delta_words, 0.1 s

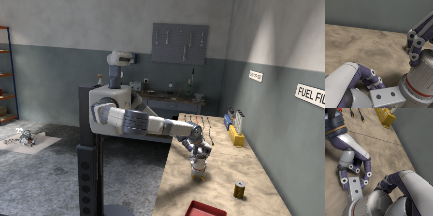R 238 545 1022, 0 100 -1, 77 1 64, 50, tips 15 14 124, 24 79 125, 5 80 125, -10 42 56, -22 42 51. L 251 629 1098, -11 64 -76, -99 0 15, 28, tips 15 -26 124, 24 -68 125, 6 -68 125, -10 -43 56, -22 -42 51. Base. Camera 1531, 2 26 97, 100 -7 0

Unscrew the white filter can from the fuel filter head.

R right 2 near 1 ccw 20 close 15t501535490i498482497m500483496r500500500l500500500 L right 1 down 1 away 1 tipaway 0 close 15t502467487i498517495m499515494r500500500l501501501
